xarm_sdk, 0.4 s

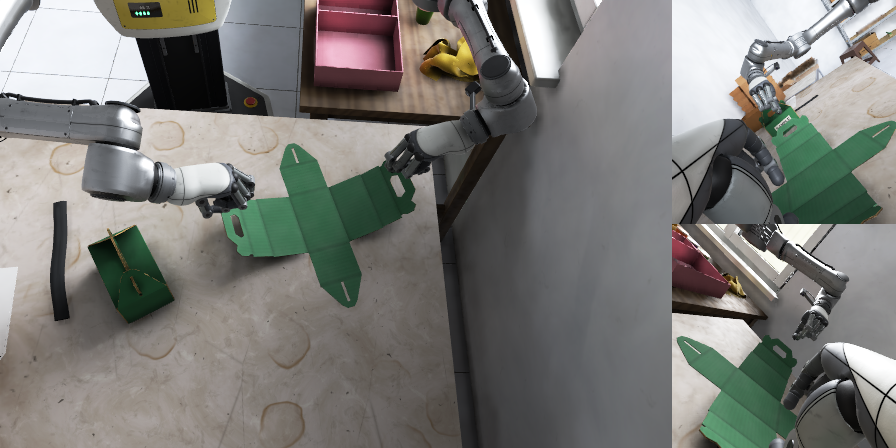R 665 78 124, 6 32 -94, -9 94 32, 19, tips 16 26 122, 17 75 123, 7 47 80, -11 43 71. L 645 412 124, 4 -34 -94, -10 94 -34, 17, tips 16 -28 122, 17 -75 123, 7 -47 80, -11 -43 71. Base. Camera 1163 76 944, -45 19 -87, 23 97 9
right.set_servo_cartesian([665.2, 77.9, 123.5, 161.4, 5.2, -176.0])
right.set_gripper_position(154)
right.move_thumb(15.7, 26.1, 122.1)
right.move_index(17.4, 75.1, 123.4)
right.move_middle(6.6, 47.0, 80.1)
right.move_ring(-11.0, 43.5, 71.2)
left.set_servo_cartesian([645.0, 411.9, 124.1, -160.3, 0.1, -173.8])
left.set_gripper_position(143)
left.move_thumb(15.9, -27.5, 121.7)
left.move_index(17.3, -75.1, 123.1)
left.move_middle(6.7, -47.2, 80.1)
left.move_ring(-10.5, -43.4, 71.2)
base.move(0.0, 0.0, 0.0)

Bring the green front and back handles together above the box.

right.set_servo_cartesian([644.8, 56.1, 115.3, 158.9, 18.5, -181.3])
right.set_gripper_position(134)
right.move_thumb(16.1, 27.6, 122.5)
right.move_index(17.7, 73.6, 123.8)
right.move_middle(6.6, 47.0, 79.6)
right.move_ring(-11.0, 43.5, 70.7)
left.set_servo_cartesian([662.9, 432.2, 115.3, -156.6, -0.2, -173.8])
left.set_gripper_position(139)
left.move_thumb(16.3, -27.4, 122.3)
left.move_index(17.6, -74.2, 123.6)
left.move_middle(6.7, -47.2, 79.6)
left.move_ring(-10.5, -43.4, 70.7)
